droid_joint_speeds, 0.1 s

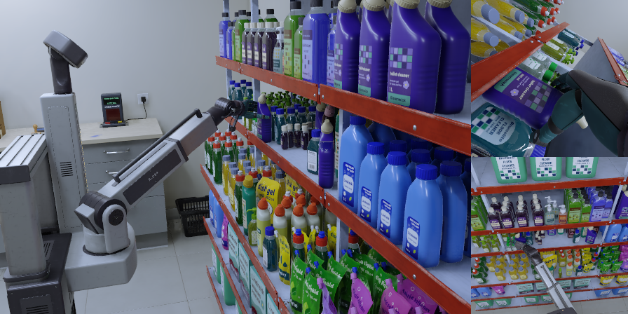R joints -30 115 161 11 -38 -93, 743 400 441, 97 -1 -26, 1 100 -3, 93, tips 15 -12 121, 21 105 118, 4 106 122, -13 108 119, -28 103 97. Torso joints 513. Base. Camera 167 -1565 832, 21 94 -27, 97 -23 -4

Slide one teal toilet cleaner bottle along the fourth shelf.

[-0.01, 0.01, -0.011, -0.01, 0.00, 0.01, 0.00, 0.000, 0.000, 0.000, 0.000, 0.000, 0.000, 0.000, 0.000, 0.000, 0.000, 0.000, 0.000, 0.000, 0.000, 0.000, 0.000, 0.000, 0.000, 0.00]
